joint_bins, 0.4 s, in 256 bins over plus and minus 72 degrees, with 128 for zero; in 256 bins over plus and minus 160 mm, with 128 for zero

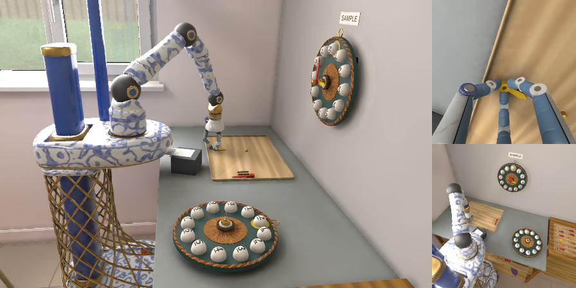R joints -36 50 -4 108 9 23 34, 431 237 19, 0 0 -100, 99 -15 0, 14, tips 0 -14 146, 13 8 146, -14 8 146. Torso joints 583. Base. Camera 258 -1267 660, 11 92 -38, 99 -11 3

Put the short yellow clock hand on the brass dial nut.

132 115 125 138 130 131 131 1 128 128 128 129 128 128 128 128 128 128 128 128 128
